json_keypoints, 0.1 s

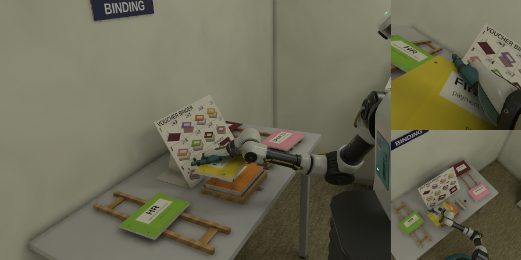R 570 -400 71, 39 10 -92, 91 -23 36, 0, tips 63 97 78, 22 45 70, 5 45 66, -12 45 61, -29 47 58. Base. Camera 326 709 696, 22 -91 -36, -98 -20 -9
{"arm": {"points": [523.3, -412.1, 181.5, 560.5, -398.1, 67.9, 578.6, -402.7, 75.0], "thumb": [63.0, 97.3, 78.4], "index": [22.0, 45.0, 69.6], "middle": [5.1, 45.0, 65.5], "ring": [-12.3, 45.0, 61.2], "little": [-29.2, 47.4, 58.0]}, "base": [0.0, 0.0, 0.000]}

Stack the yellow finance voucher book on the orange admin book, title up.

{"arm": {"points": [523.4, -412.4, 182.7, 559.8, -398.4, 68.8, 577.9, -403.0, 75.8], "thumb": [64.6, 96.0, 80.3], "index": [22.2, 45.9, 66.4], "middle": [5.1, 46.3, 62.0], "ring": [-12.4, 46.1, 58.4], "little": [-29.3, 47.8, 57.7]}, "base": [-11.4, -29.6, 0.000]}
